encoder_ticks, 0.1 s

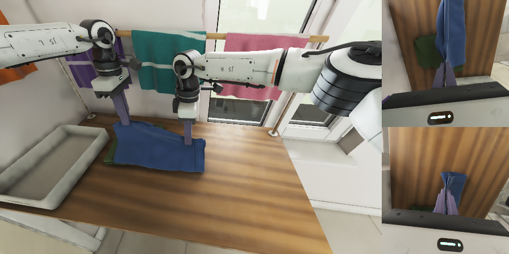R joints 102 3 -106 64 -68 84 -30, 509 10 85, -7 1 -100, -100 4 7, 5. L joints 110 31 -110 69 -68 91 -57, 550 229 142, -7 0 -100, -100 4 7, 5. Torso joints 272. Base. Head 0 42. Camera 154 0 468, 74 0 -67, 0 -100 0
3214,2080,844,2781,1269,2999,1711,5,3301,2399,796,2834,1269,3085,1395,5,272,0,0,2048,2048,2526

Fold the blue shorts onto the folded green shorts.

3208,2076,843,2766,1267,3000,1696,0,3294,2392,795,2820,1265,3080,1388,7,272,0,0,2048,2047,2526
